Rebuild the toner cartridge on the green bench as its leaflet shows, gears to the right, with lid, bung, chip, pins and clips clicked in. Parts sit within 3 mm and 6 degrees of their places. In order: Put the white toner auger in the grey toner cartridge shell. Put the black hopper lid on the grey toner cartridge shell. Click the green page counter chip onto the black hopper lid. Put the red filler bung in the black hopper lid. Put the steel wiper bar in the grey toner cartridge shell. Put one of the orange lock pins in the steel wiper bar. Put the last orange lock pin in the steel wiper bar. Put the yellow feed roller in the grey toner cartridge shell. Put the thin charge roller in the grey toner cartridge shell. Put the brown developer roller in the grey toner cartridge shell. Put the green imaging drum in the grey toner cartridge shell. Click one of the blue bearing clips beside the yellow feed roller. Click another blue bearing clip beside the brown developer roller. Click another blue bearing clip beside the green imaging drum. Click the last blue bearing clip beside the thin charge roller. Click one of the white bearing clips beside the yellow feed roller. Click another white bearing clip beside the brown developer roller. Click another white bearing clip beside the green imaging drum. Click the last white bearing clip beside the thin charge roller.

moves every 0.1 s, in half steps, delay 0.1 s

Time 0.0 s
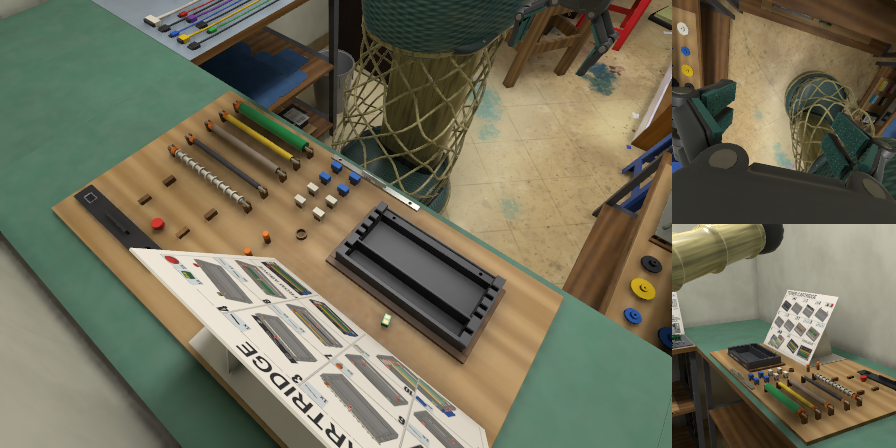C559 R598590394500600500424499565112e479521401

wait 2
R501502496498500499500
R499506488495502497500
R499512480495504495500e493496504
R497516470492506494500e487494505
R497518462488506493500e485492506
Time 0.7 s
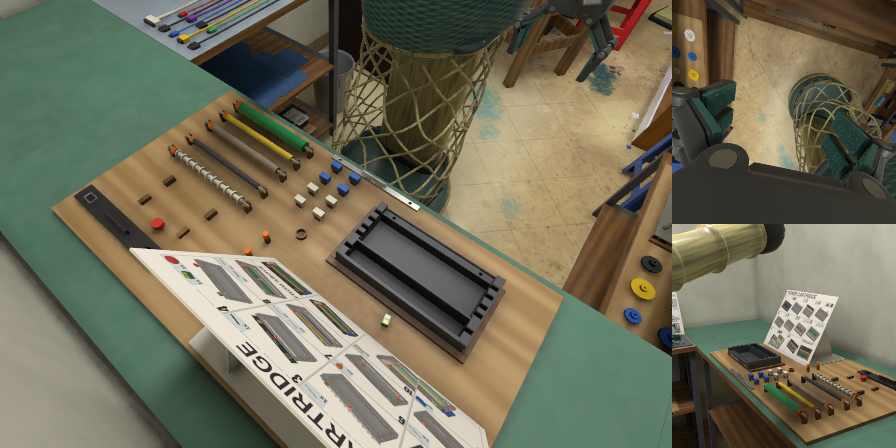C559 R598592391502600497426504567112e478521402

R495520454486506491500e485488508
R491522447483506488500e478486511
R487524439480506486500e474488512
R484524434480506484500e472490513
R481524429478506485500e470488513
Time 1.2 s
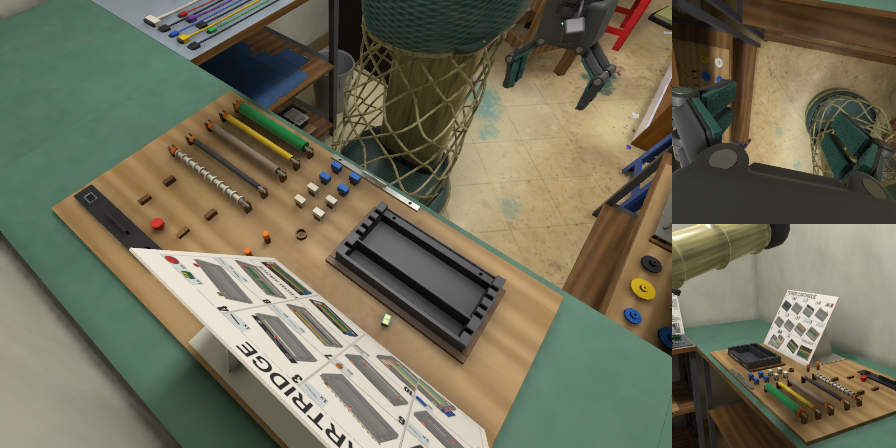C559 R595598376511598482431521569112e473518404

R478522425475504483500e469486516
R473518422473500482500e466480521
R467516424473498482500e462482521
R462514427473496482500e460484522
R457512430473492482500e459478526
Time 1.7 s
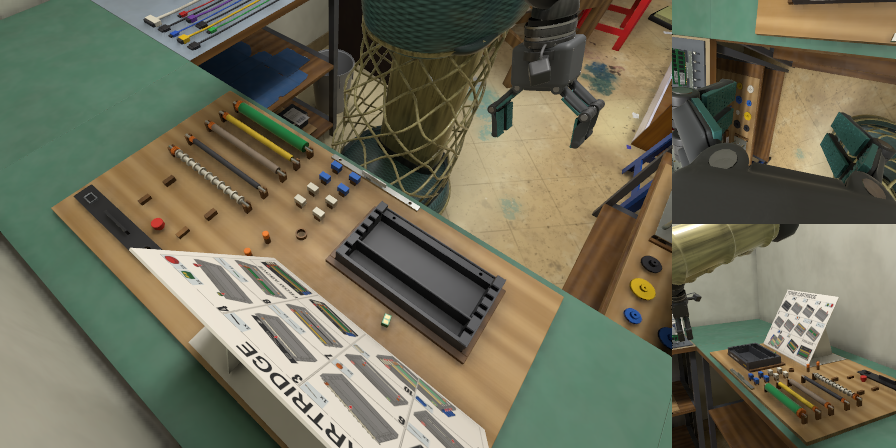C559 R588604356526588460437547562112e465514408

R452510437473490482500e458480529
R448510447475486483500e458482529
R443510458478482485500e456480531
R439512469480478486500e455478534
R434514483483474490500e453478536
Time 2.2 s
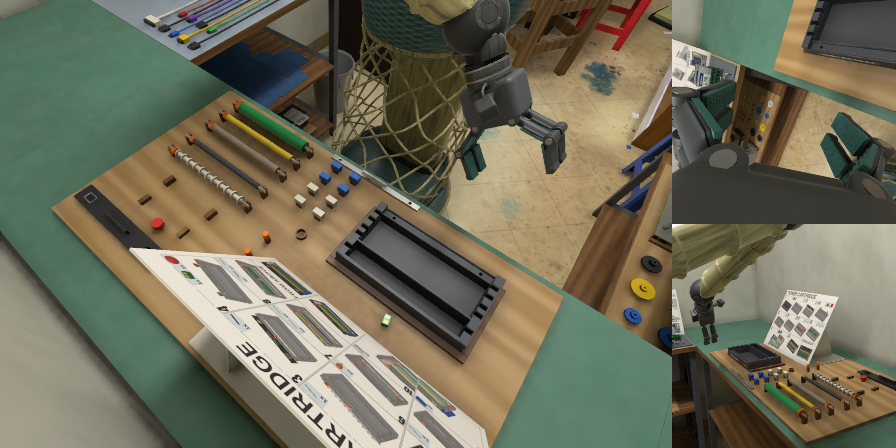C559 R574607341544572447439568541112e454508416

R425514489483470496500e459476536
R415512490479466505500e468466537
R408508483475460516500e482456535
R399506483474458527500e490448535
R393508491476458530500e496444536
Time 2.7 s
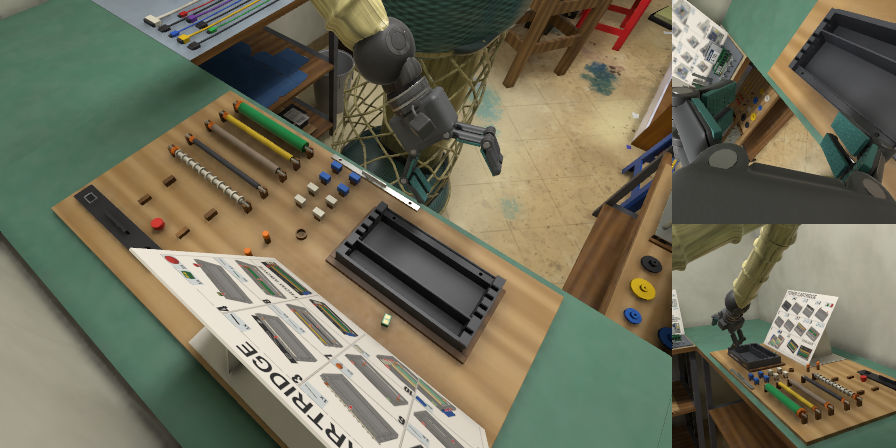C559 R551611337558564450428569505112e444501425

R385508499479456534500e498446535
R379510509484456537500e500448535
R372512514490458537500
R367512522495462538500
R362510527497464538500e506454534
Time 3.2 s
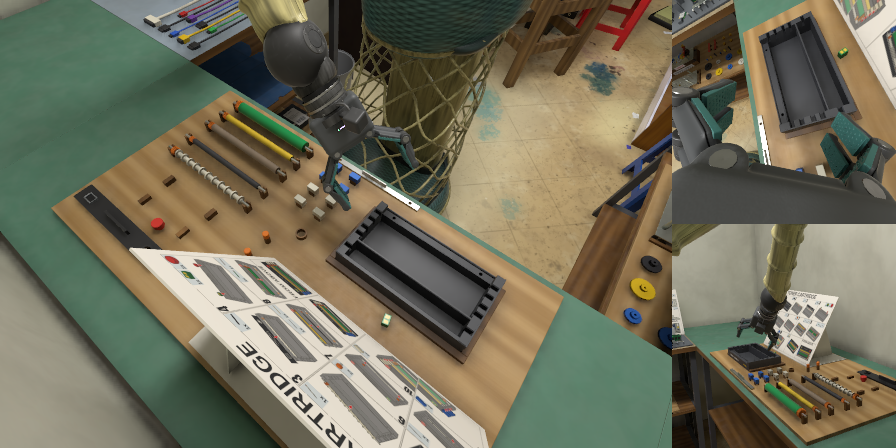C559 R518613339554576463417541463112e442488435

R360506532501466539500e502458534
R358502536505468538500e506460532
R361498537509470537500e509460529
R365494539511474536500e510464526
R370488540510478535500e510466524
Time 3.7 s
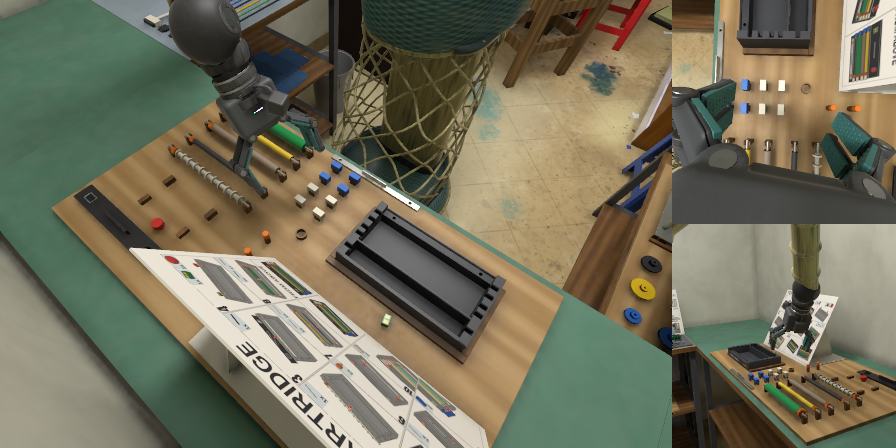C559 R479614350534592479423515437112e441478445

R378486542512480532500e509470522
R388484539513484530500e511474520
R399482534512486526500e510478516
R411480532511488522500e510478514
R426482528509492520500e509482512
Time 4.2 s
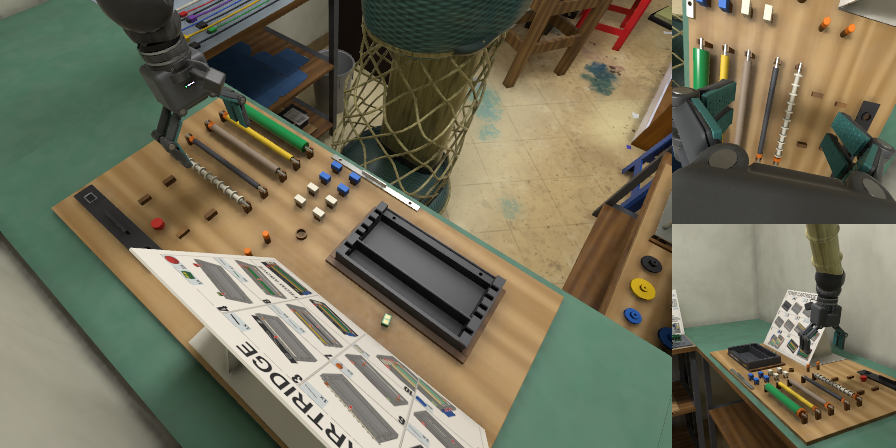C559 R448610361512599493433503426112e441471453

R440486525508494517500
R457486517507496513500
R470490511504496509500
R487496505
R496498501
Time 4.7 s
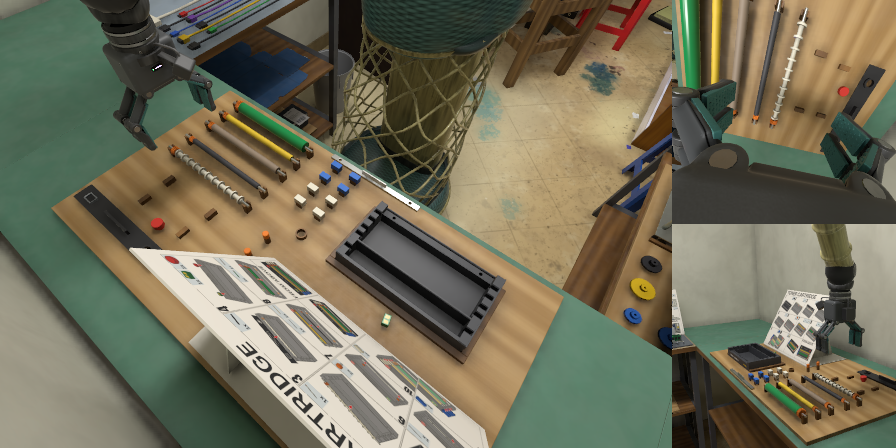C559 R434606367500600499437500422112e442467456

hold
hold
hold
hold
R500500500
R497500503 B500500502
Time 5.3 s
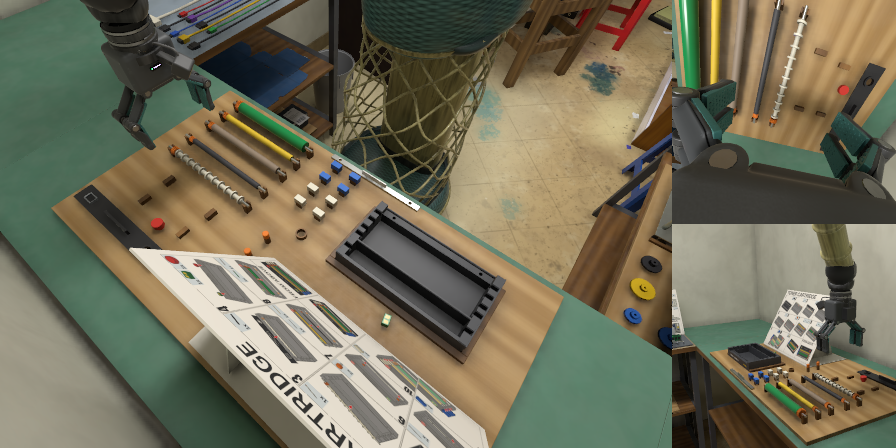C559 R434606367500600499437500423112e443467456

R494500508502502500500 B500500506
R492500508 B500500510
R490500509500502502500 B500500513
R487500515500504502500 B500500516
R480498521500506500500 B500500519
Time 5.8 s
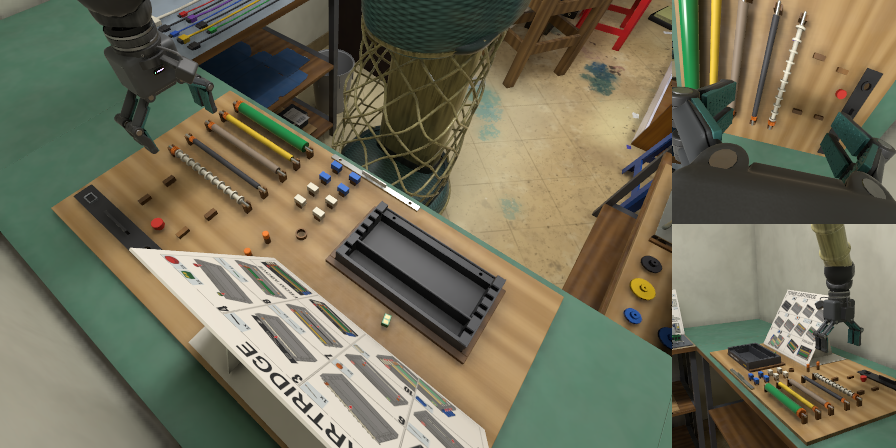C559 R436606365500600500438500422112e443467454

R475498525500506500500 B500500520
R470500528500506500500 B500500521
R467500533500506500500 B500500522
R465500533500508500500 B500500521
R465500535500508500500e478496528 B500500520
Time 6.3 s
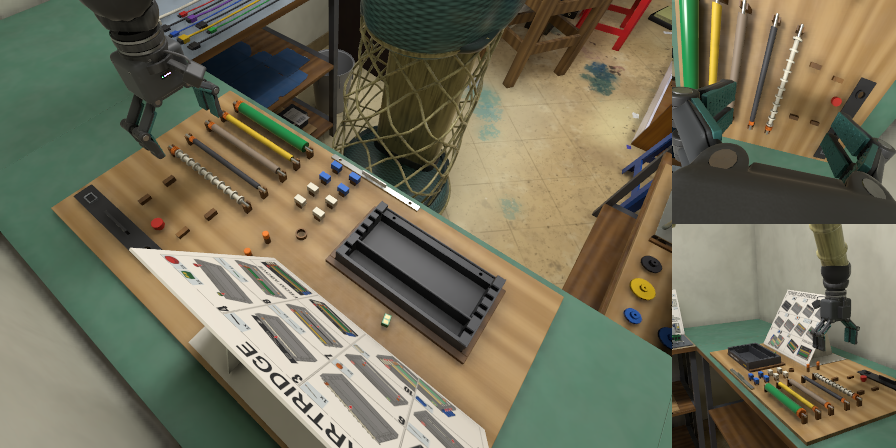C559 R439606362500600500440500420112e444465450

R465500535500508500500 B500500518
R466498531500506500500 B500500515
R470498528500506500500 B500500512
R474500527500506500500 B500500509
R480500521500504500500 B500500506
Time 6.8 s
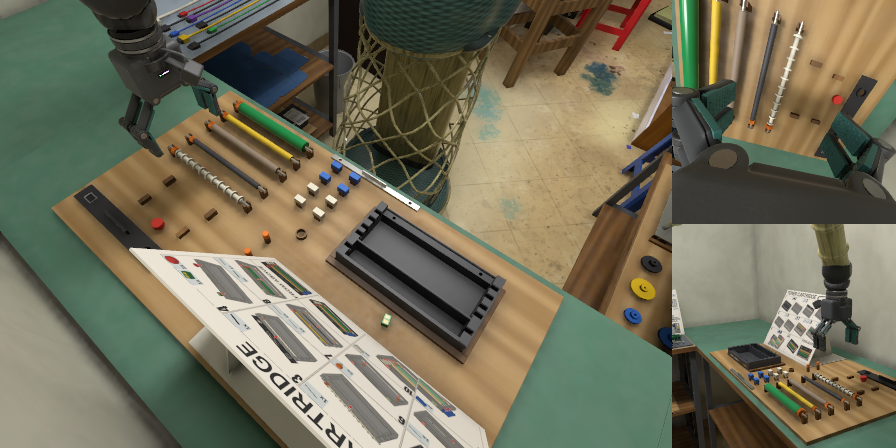C559 R438606363500600500439500421112e442464449

R483500516500504500500
R485500514
R488500511502502501500
R493498506
hold
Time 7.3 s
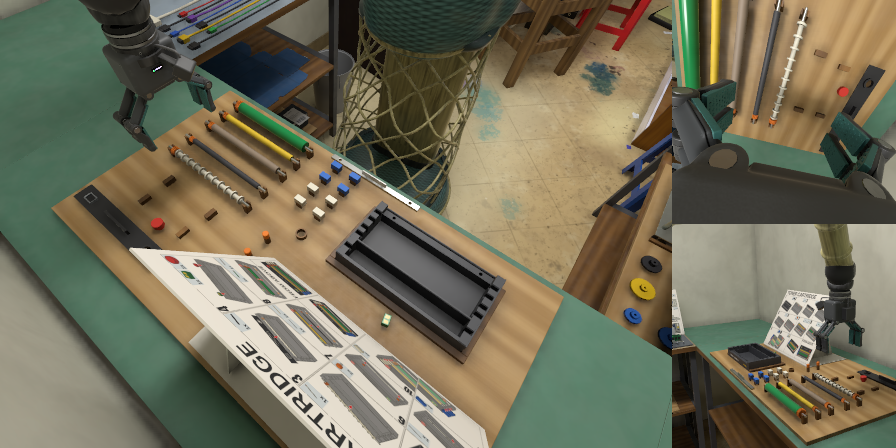C559 R434606366500600500437500422112e440463451

R500500502
R500500502
hold
hold
R499506502500500500460
R496518507500500500460
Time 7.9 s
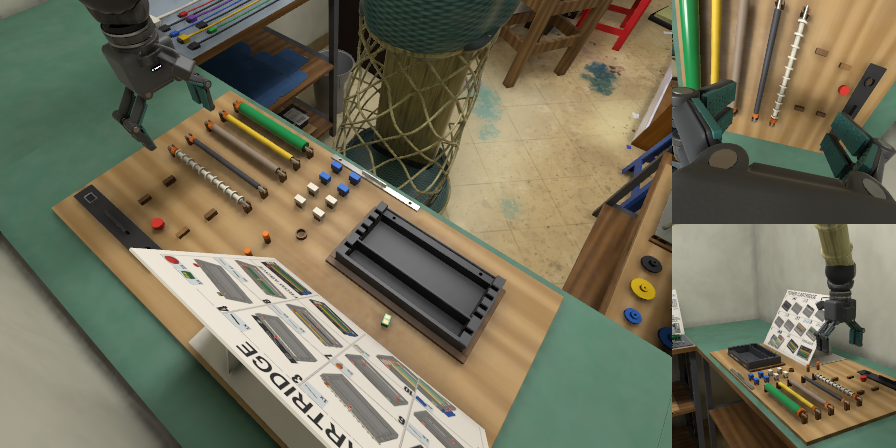C559 R434606366500600500437500422112e440463451

R496540509500500500460
R498562507500502500460
R499572502500502500460
R500568500500500500474
R500546500
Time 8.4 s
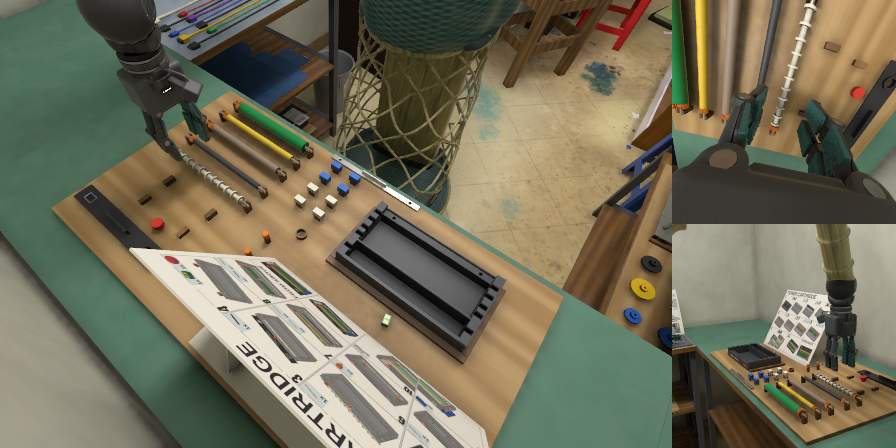C559 R433619368500600501436500423042e439468445

R502524500498500500500
R502508500
hold
hold
R502506500
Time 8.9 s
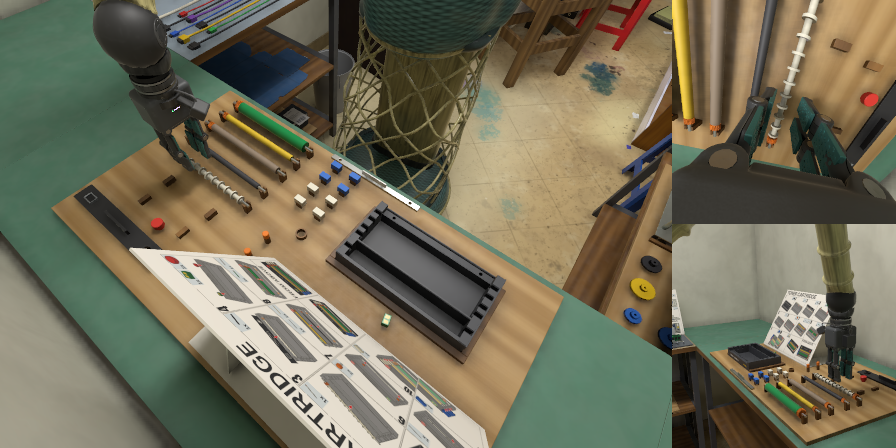C559 R433626368500600500437500423030e438472441

R505512497
R507520496
R507524494
R505524497
R501520498
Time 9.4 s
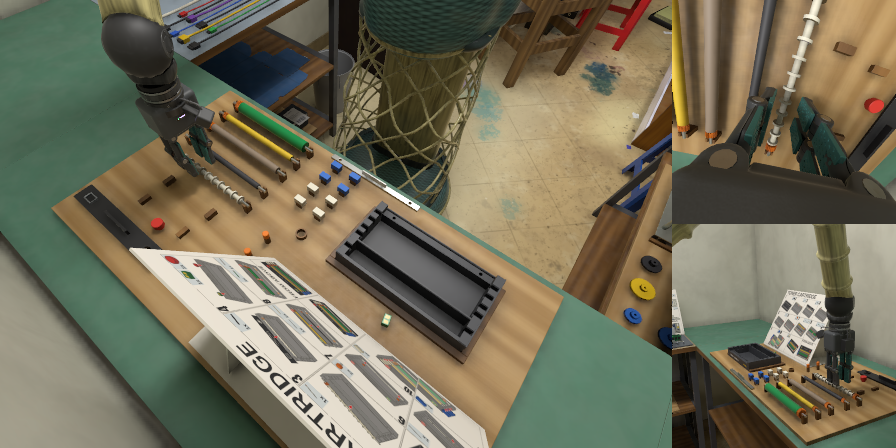C559 R435630367500600500437500423030e439475438

R502514500
R502510500
R500504500
hold
R500498500500500500479
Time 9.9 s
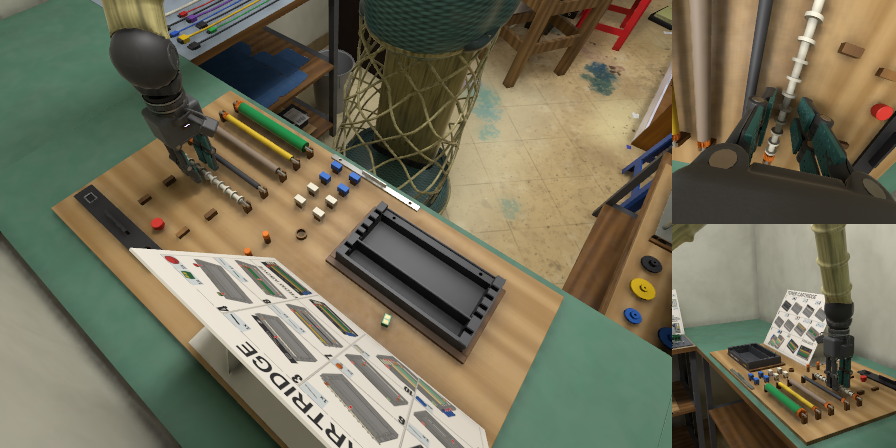C559 R435634367500600500437500423030e439477436

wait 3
R500500500
R500500500500500500493
hold
hold
R500492500
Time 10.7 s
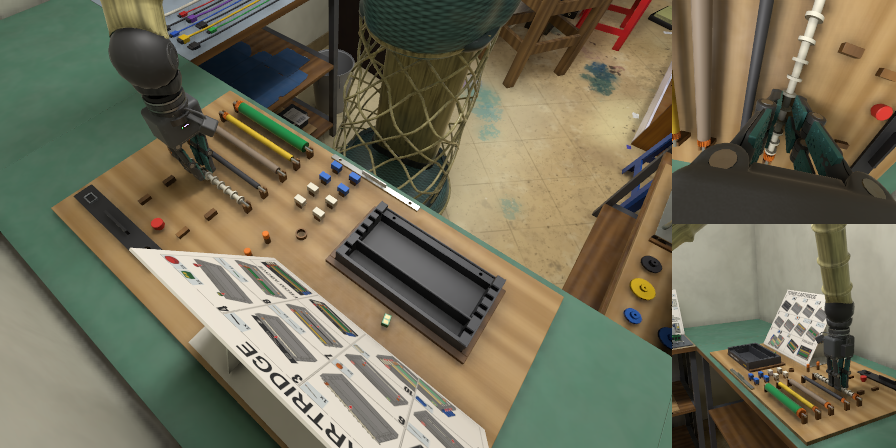C559 R435633367500600500437500422016e438477436

R502480500
R505464497
R513454493
R534462479
R556480466
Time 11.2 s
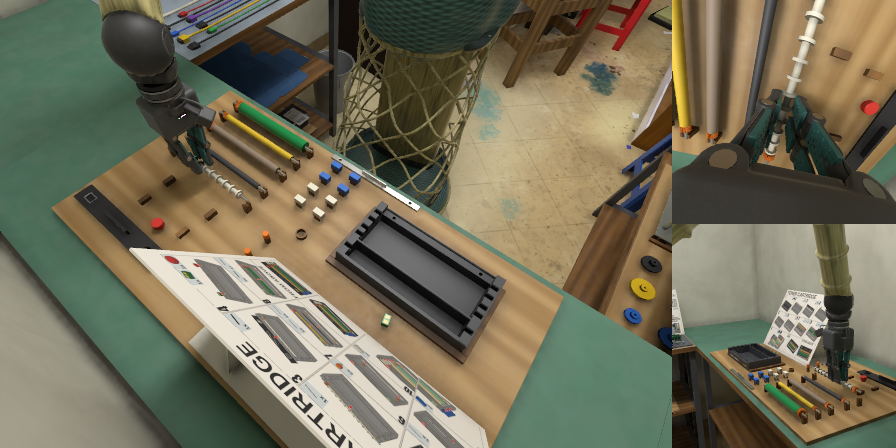C559 R437625366500600500437500423016e441472439

R575494453
R585500445
R589500444
R590500446
R588498446
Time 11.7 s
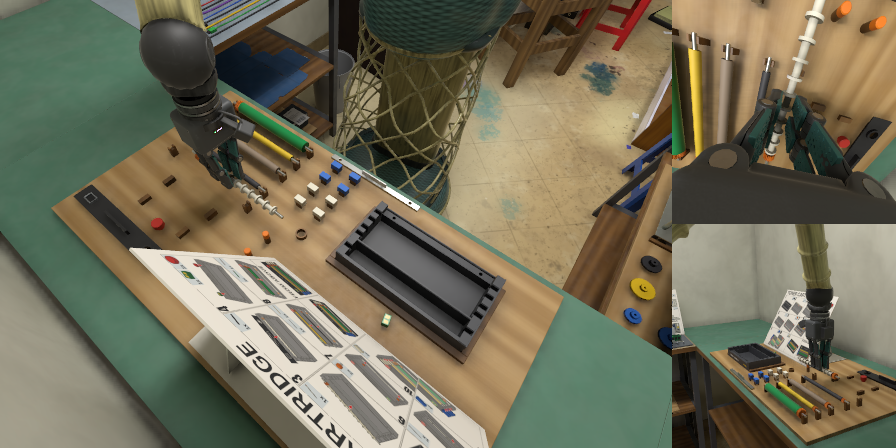C559 R456624353500600501437500422016e453472429

R590498446
R589500444
R589502444
R589500444
R589498444e551522463
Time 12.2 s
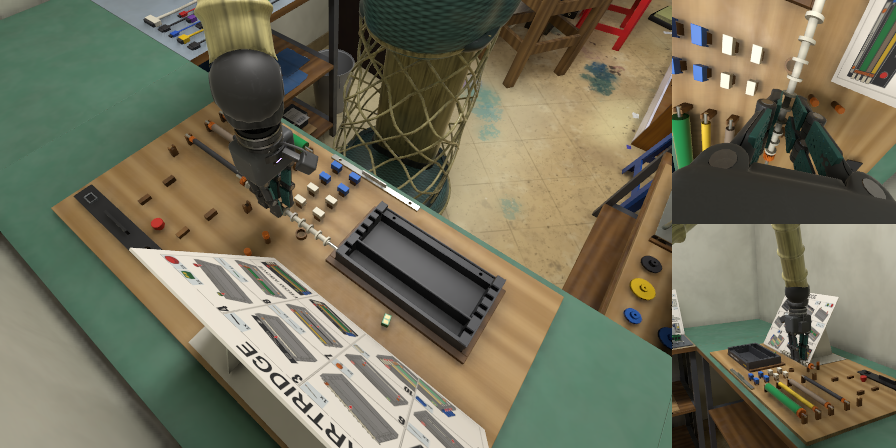C559 R480624338500600501437500422016e469476417

R590498446
R588500446
R587500444
R589500444
R589502444e542540467
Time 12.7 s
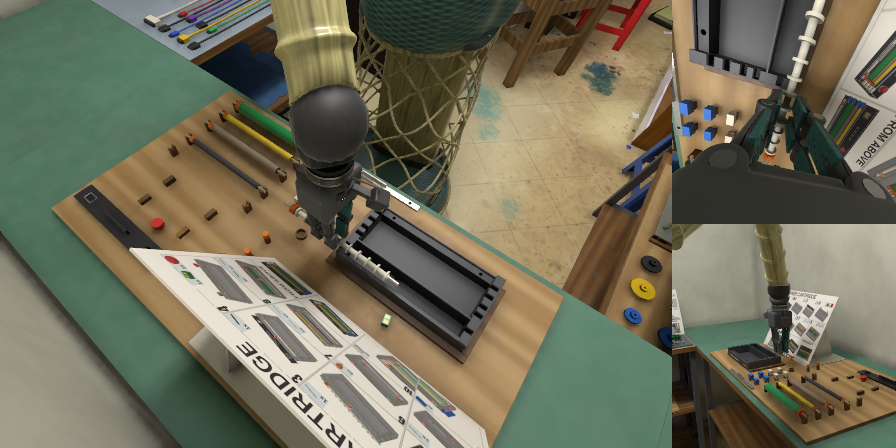C559 R504624322500600500437500422016e484483407

R588502446e512552466
R579506450e505554468
R564508458e508550471
R543508473e501538479
R523504486e495522489
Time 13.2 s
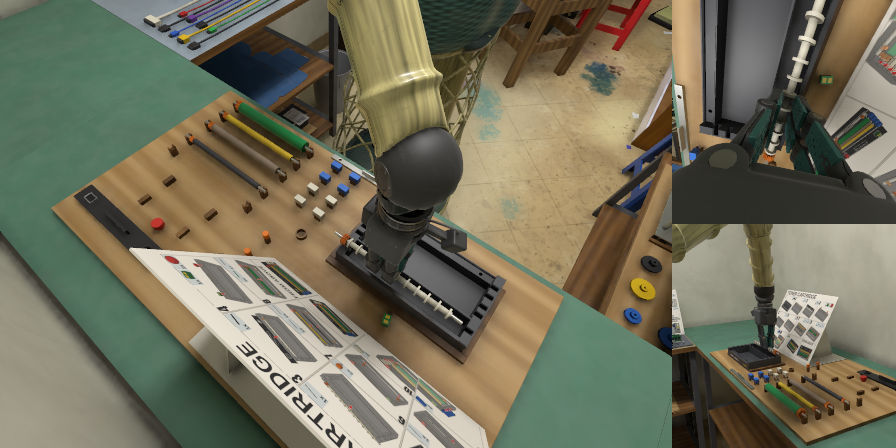C559 R526625308500600501437500423016e491496398

R509502494e495510495
hold
hold
hold
R499502502
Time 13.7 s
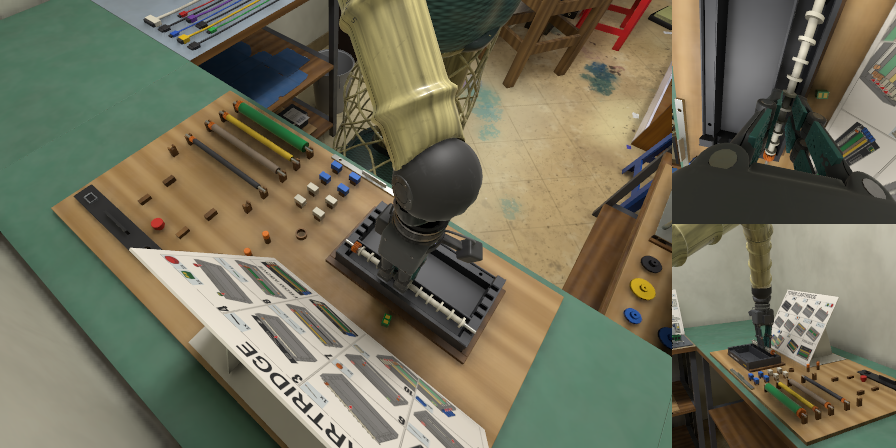C559 R529626306500600500437500422016e490499396

R500506502
R500510502
R500510502
R500510500
R500508500
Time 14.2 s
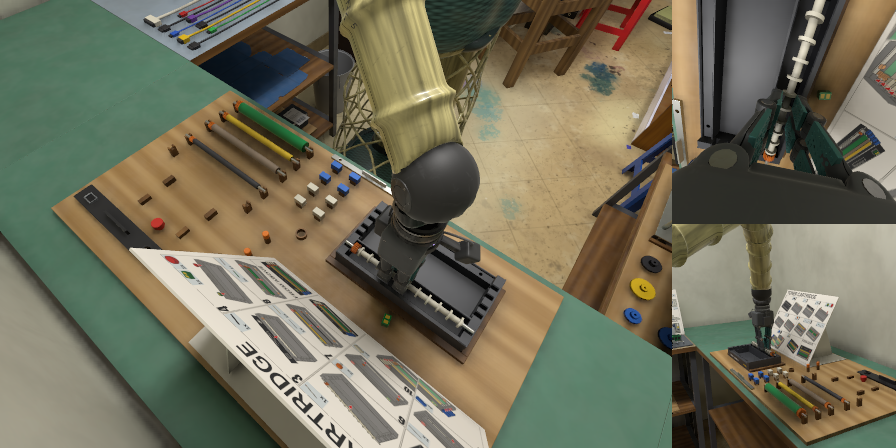C559 R529628306500600500437500422016e490500396

R500506500e493508498
R500504500e485512497
R500502500e483512498
R500502500e483510498
Re489506498
